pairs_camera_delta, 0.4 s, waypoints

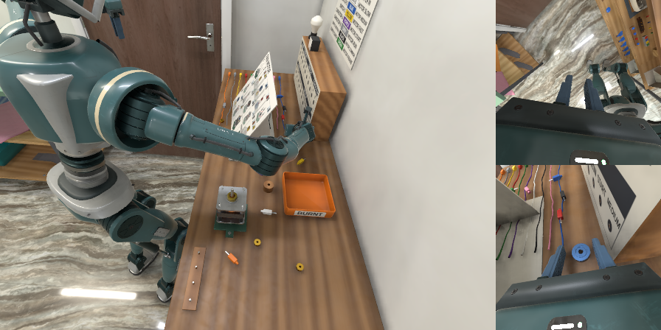R 204 -155 1076, 0 -19 98, 100 7 1, 51. L -491 -502 937, -6 69 72, 63 59 -51, 23. Base. Camera 687, 7 -69 -72

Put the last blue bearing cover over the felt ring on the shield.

R: position x=+0 y=+10 z=+10 rotation rx=-0.2 ry=-0.6 rz=-0.6 | L: position x=+0 y=+0 z=+0 | base forward=+0 left=+0 turn_left=+0.0
